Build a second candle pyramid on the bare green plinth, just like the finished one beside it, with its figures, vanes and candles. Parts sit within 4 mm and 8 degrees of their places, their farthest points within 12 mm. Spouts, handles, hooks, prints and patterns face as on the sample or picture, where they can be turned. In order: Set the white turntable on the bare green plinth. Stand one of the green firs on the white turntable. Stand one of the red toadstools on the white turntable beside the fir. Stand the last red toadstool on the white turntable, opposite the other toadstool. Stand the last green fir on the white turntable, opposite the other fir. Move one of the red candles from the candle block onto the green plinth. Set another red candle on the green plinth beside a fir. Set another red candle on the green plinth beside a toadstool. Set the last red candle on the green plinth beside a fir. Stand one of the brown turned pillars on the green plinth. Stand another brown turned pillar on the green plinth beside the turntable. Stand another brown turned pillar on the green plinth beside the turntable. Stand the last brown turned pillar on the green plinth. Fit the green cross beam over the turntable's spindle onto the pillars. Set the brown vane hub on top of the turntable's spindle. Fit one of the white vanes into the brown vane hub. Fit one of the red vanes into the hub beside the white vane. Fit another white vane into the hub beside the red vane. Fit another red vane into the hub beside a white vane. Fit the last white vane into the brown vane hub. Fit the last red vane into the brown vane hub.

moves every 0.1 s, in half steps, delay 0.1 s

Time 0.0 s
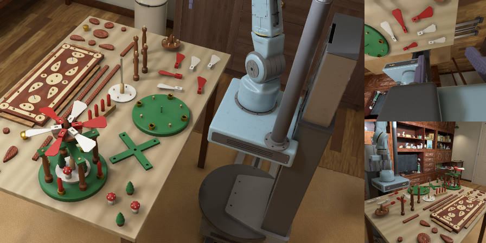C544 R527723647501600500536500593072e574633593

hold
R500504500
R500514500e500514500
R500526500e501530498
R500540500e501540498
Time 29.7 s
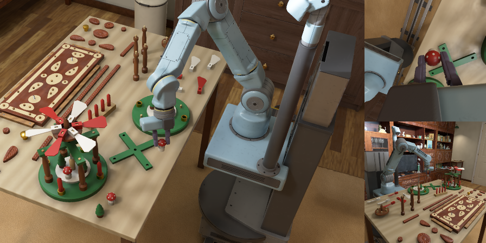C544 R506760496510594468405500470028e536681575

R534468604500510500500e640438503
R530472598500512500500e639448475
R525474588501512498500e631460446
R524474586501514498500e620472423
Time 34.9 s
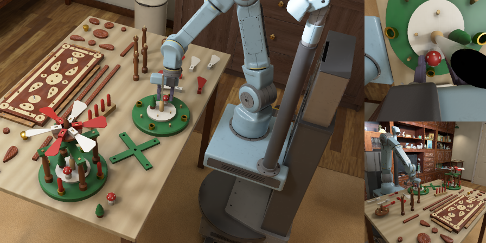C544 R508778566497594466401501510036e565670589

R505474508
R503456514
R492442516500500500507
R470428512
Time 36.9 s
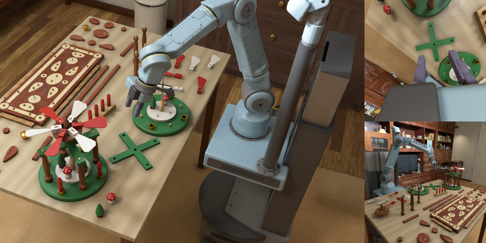C544 R479741500471594483450500587043e555671561

R495526387500544500500
R490532390500546500500
R487538391500544500500
R483548396498542499500
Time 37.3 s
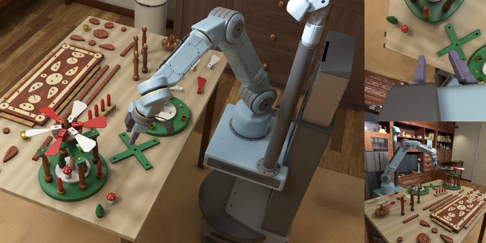C544 R477747476467594494482499598043e546678542

R479560402499538502500
R472572415499532502500
R468580431500524500500
R468582454500516500500
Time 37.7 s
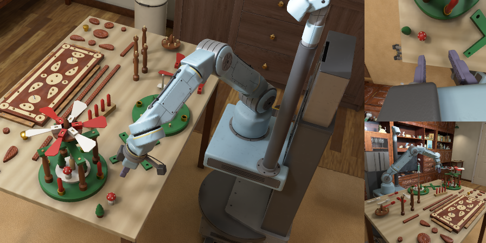C544 R472760456466594503508500600043e537693521

R476572474498508499500
R482548491
R488532498
R495512502
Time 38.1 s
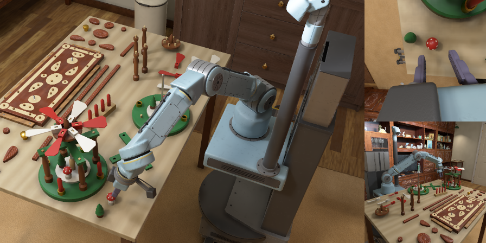C544 R467774450467594505514500599043e531706511

R497504501
hold
hold
R496516500501500503500
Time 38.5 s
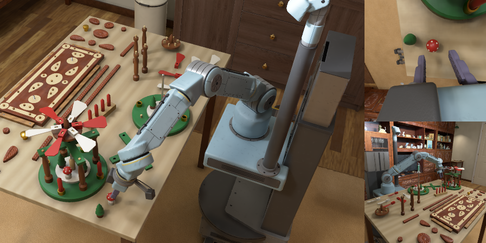C544 R466775450467594505514500599043e531707511

R489532502
R487540501e481520499
R486534503
R490526505
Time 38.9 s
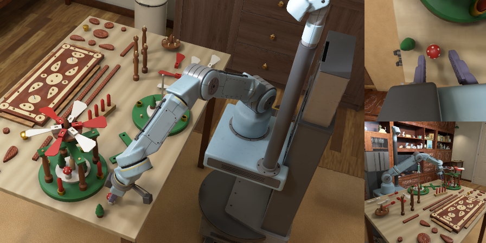C544 R464782451466594505514500599043e529709511

R496518505
R499508504
hold
hold
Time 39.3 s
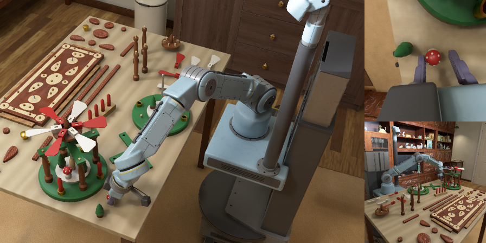C544 R463785452466594505514500599043e527711511

R500500500500500500460
R500500500500500500460
R500500500500500500460
hold
hold
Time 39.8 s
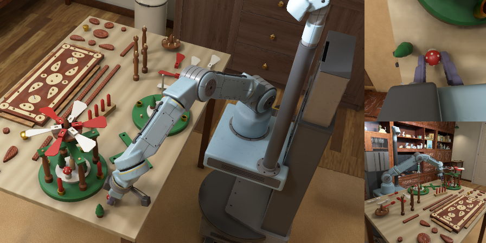C544 R463785452466594505514500599029e527711511

hold
hold
hold
R499490502
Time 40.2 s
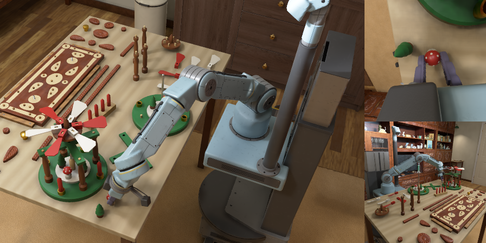C544 R463785452466594505514500599027e527711511

R504480506
R518470521500504500500
R531468543500510500500
R541470568500522500500
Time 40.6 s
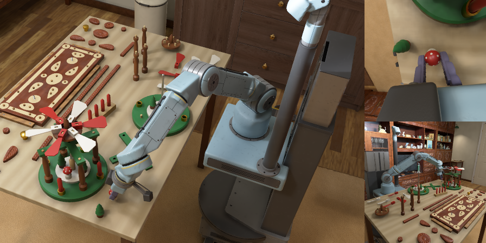C544 R466780455466594506516500599027e529707513

R545474585501536498500
R542478594501550498500
R534484598500558500500
R528488598502562501500
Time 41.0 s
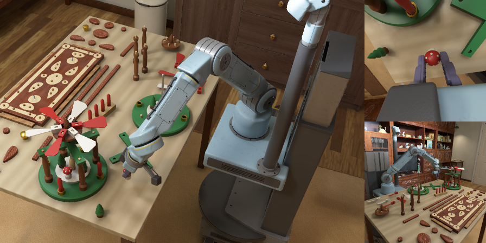C544 R475775474469594515544500590027e536693522

R525490599501562498500
R521492598501562498500
R521494599501564498500
R519494597501562498500
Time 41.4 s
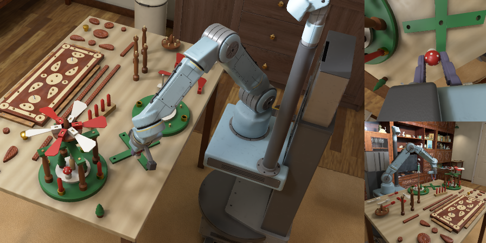C544 R480773495479594528580500560027e542685529

R519494597500560500500
R522494596500560500500e509480540
R525494595500562500500
R525494595501562498500
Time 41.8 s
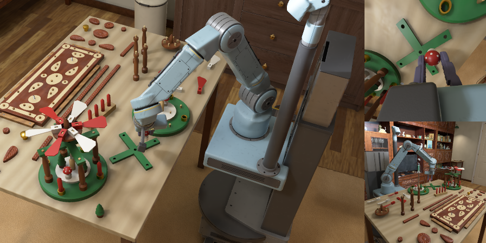C544 R485772516493594534598501518027e545681536

R526494595501560498500
R526496597500554500500
R528498596500546500500
R525502586500532500500
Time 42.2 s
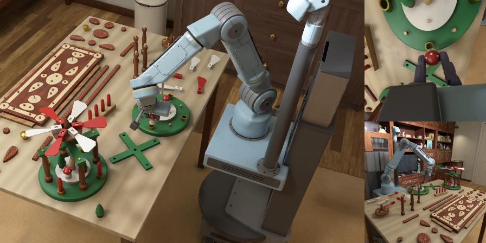C544 R491771537508594533597500474027e548677545

R520506572500518500500
R514512548503508499500
R506514524503504499500
R502510507
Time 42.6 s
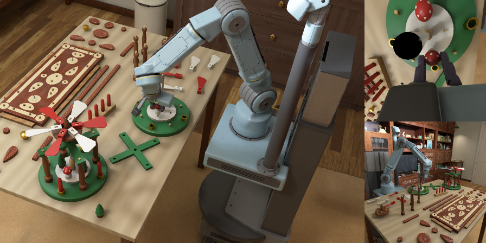C544 R495772551513594533593500462027e550674551

R501502503
hold
hold
hold
R496502499497500501500
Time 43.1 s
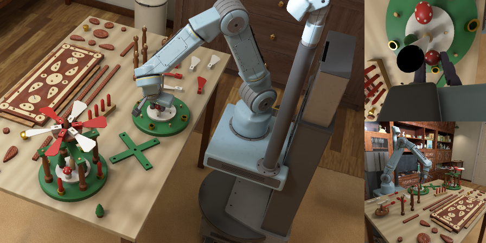C544 R495773551513594533592500462027e550674551

R496506499
R498510499
R500510500
R500510500
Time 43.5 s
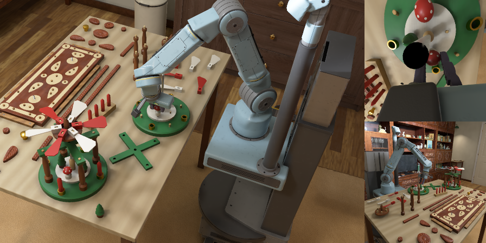C544 R494775551513594532592500462027e549675550

R500512500
R500512500
R500512500
R500514500
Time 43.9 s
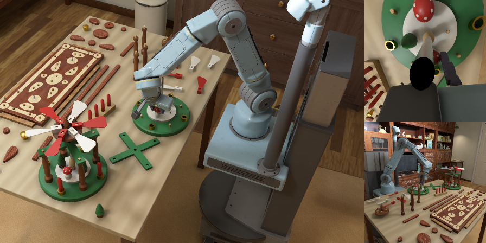C544 R494777551513594532592500462027e548675550

R500512500
R500500500
hold
hold
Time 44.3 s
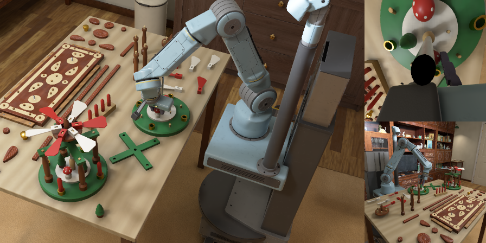C544 R494777551513594532592500462027e547676550

hold
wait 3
R500500500500496500500
R500500500501494498500
hold
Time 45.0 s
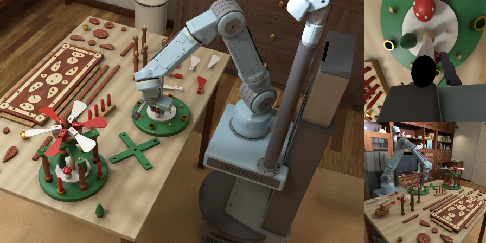C544 R494777551512594532593500464027e547676550

R500500500500498500510
R500500500500500500508
hold
hold
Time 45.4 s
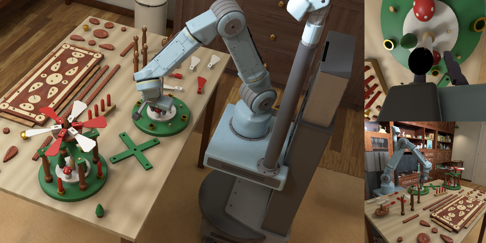C544 R494777551513594532593500464036e547676550

hold
hold
R494488498
R490474492
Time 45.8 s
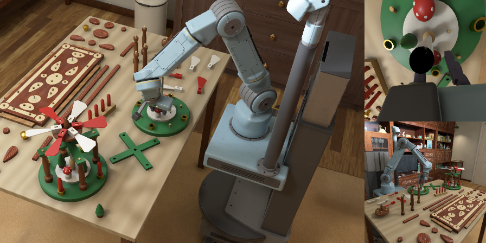C544 R494777551513594532593499464036e547676550

R490464481
R490462469500496500506
R485468443500488500500
R479478420500480500500
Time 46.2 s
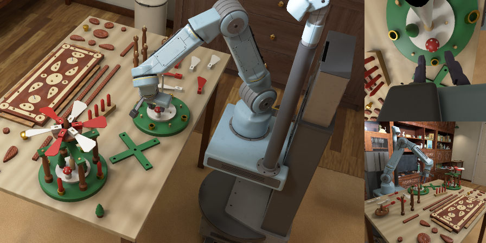C544 R492770546512594532594500467036e549675549

R474490405500468500500
R474498398500454500500
R474504397500444500500
R475508401500442500500
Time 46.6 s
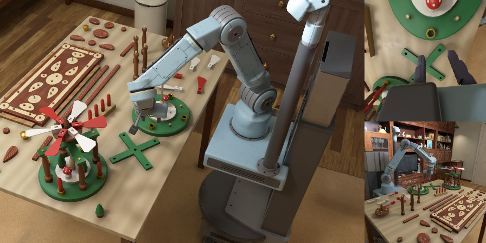C544 R486768524503594535600499495042e547678542

R474508403499442502500
R476510399499440502500
R477512402500442500500
R476512399498440499500
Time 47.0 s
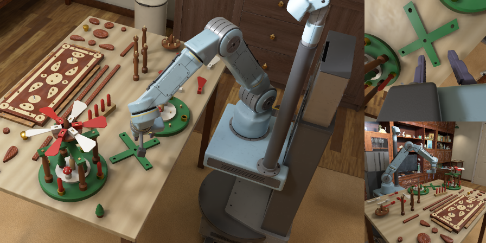C544 R481770503487594532592499538042e544683533

R473512400498442499500
R473510400499442502500
R475510401499442502500
R475508401500440500500
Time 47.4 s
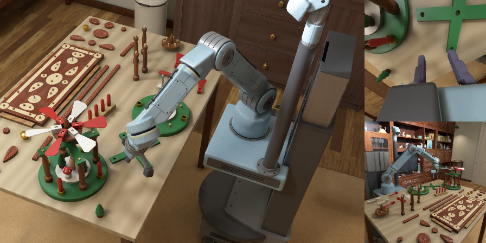C544 R475772481475594523567499574042e539690524

R471506400500440500500
R469504399499444502500
R467502398497450501500
R466502398497458501500
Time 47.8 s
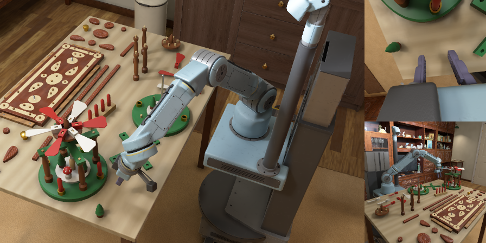C544 R469773459468594511529499596042e534700516

R468502413500472500500
R473500430500484500500
R477504453
R486508475
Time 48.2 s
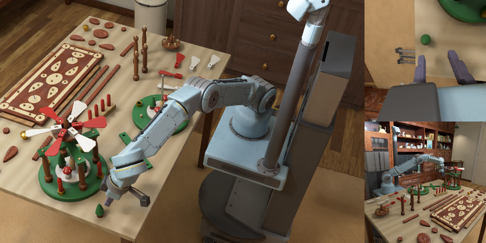C544 R462773441467594504510499599042e529716504

R493504491
hold
hold
hold
